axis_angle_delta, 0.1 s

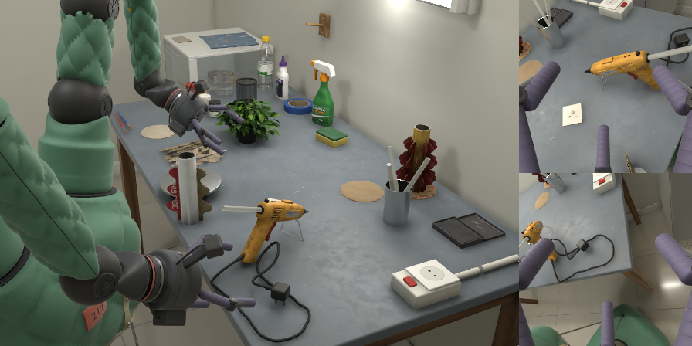R 436 -38 999, 45 75 -48, 86 -51 1, 102. L 213 478 995, 89 -8 -45, 4 -97 25, 96. Camera 736 -713 1574, -31 83 -46, 94 35 0

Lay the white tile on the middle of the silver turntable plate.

right position: 0.0 0.0 0.0; rotation: 0.49 -0.81 0.34 0.1
left position: 1.2 1.8 -2.3; rotation: 0.72 0.62 -0.31 8.2; gripper: 8.6
